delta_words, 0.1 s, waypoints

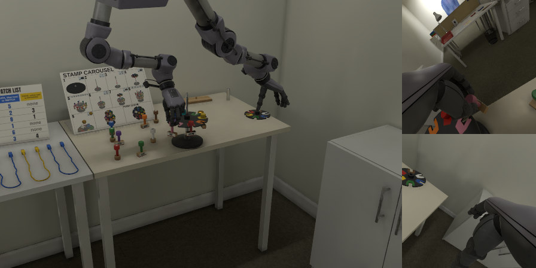R 300 617 1694, 0 100 0, 87 0 50, 96, tips 15 -12 123, 26 105 124, 5 106 125, -16 106 122, -40 102 103. L -118 666 1619, 0 100 0, -52 0 86, 18, tips 15 -30 125, 22 -63 126, 5 -64 125, -12 -41 60, -27 -39 54. Base. Camera 1608, 0 41 91, 100 -1 0

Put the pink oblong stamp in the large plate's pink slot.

R away 1 L right 1 tipaway 0 close 16t500495499i500502500m500502499r500499498l500500500 B500500500
